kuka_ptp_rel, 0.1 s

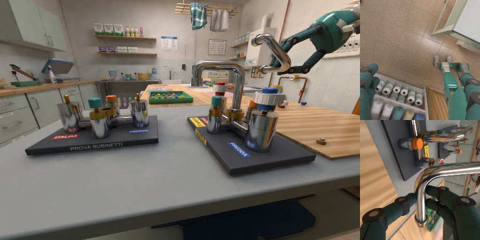R joints 104 136 -100 107 -27 58 95, 373 -477 1030, 52 56 -65, 32 58 75, 11, tips 0 -13 144, 12 16 147, -12 15 146. L joints 99 118 -49 124 -56 105 -51, 301 380 1116, 0 0 -100, 0 -100 0, 126, tips 0 75 145, 12 -74 147, -12 -74 147. Torso joints 434. Base. Head -30 20. Camera 184 -47 1011, 81 -47 -34, -50 -87 0

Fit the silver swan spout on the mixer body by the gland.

R: PTP_REL {A1 -0.41, A2 -3.20, A3 0.98, A4 -0.17, A5 3.17, A6 0.92, A7 3.55}
R: GRIP(0.0)
L: PTP_REL {A1 0.26, A2 0.07, A3 0.28, A4 -0.12, A5 0.18, A6 0.29, A7 0.05}
SET_torso({t1 -1.3})
